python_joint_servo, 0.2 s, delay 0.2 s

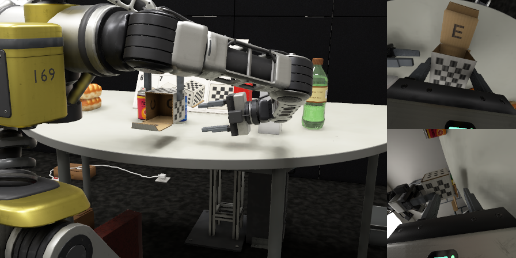R joints 73 38 -99 62 -8 75 -22, 480 -91 72, -24 95 -17, 4 -17 -99, 56. L joints 126 6 -129 90 -49 62 68, 440 19 132, 0 0 -100, -13 99 0, 86. Torso joints 287. Base. Camera -557 -648 338, 84 48 -25, 50 -87 1
right.servo_j([1.269, 0.660, -1.725, 1.089, -0.139, 1.311, -0.377])
right.gripper.move(0.056)
left.servo_j([2.195, 0.106, -2.258, 1.576, -0.858, 1.081, 1.190])
left.gripper.move(0.086)
torso.move(0.287)
base.move(0.000, 0.000, 0.000)

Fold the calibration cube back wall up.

left.servo_j([2.190, 0.079, -2.261, 1.538, -0.839, 1.089, 2.035])
left.gripper.move(0.060)
